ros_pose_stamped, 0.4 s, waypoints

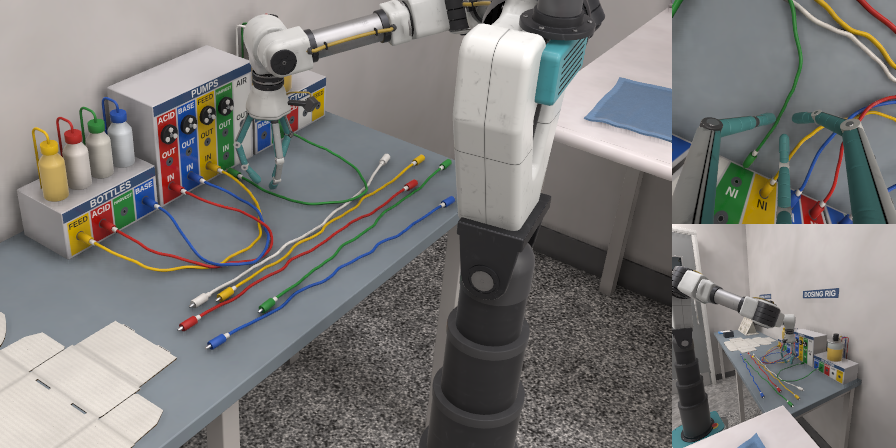R 559 -306 820, 0 0 -100, 16 99 0, 28, tips 0 -20 199, 17 10 200, -18 11 199. Base. Camera -275 1092 1795, 37 -75 -55, -89 -46 3
pose: {position: {x: 0.5588, y: -0.3063, z: 0.8200}, orientation: {x: 0.079, y: 0.997, z: 0.002, w: 0.001}}
gripper: {position: 0.0278}
thumb: {thumb_x: 0.0000, thumb_y: -0.0204, thumb_z: 0.1993}
index: {index_x: 0.0172, index_y: 0.0098, index_z: 0.1996}
middle: {middle_x: -0.0178, middle_y: 0.0106, middle_z: 0.1994}
base: {forward: 0.0000, left: 0.0000, turn_left: 0.000}

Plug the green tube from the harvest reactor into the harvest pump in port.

pose: {position: {x: 0.5754, y: -0.3087, z: 0.7914}, orientation: {x: 0.114, y: 0.994, z: 0.001, w: -0.001}}
gripper: {position: 0.0271}
thumb: {thumb_x: 0.0000, thumb_y: -0.0193, thumb_z: 0.1993}
index: {index_x: 0.0158, index_y: 0.0095, index_z: 0.1996}
middle: {middle_x: -0.0169, middle_y: 0.0096, middle_z: 0.1994}
base: {forward: 0.0000, left: 0.0001, turn_left: 0.000}
